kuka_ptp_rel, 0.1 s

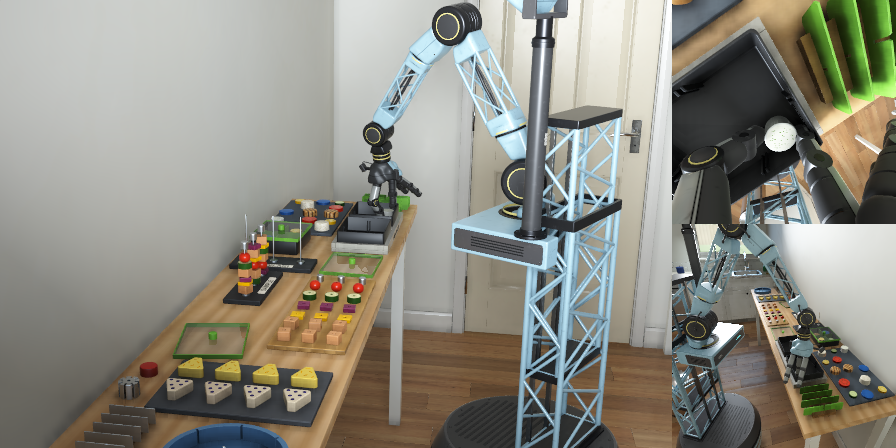R joints -15 24 -14 122 -10 36 106, 585 -28 931, -2 -19 -98, -12 -97 20, 38, tips 0 -37 176, 30 126 155, 0 25 191, -30 126 155. Torso joints 477. Base. Camera -1099 2315 1688, 61 -75 -27, -77 -63 0

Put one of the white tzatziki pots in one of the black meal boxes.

GRIP(42.2)
SET_thumb({thumb_x 0.0, thumb_y -6.1, thumb_z 1.0})
SET_middle({middle_x 0.0, middle_y 3.1, middle_z 0.3})
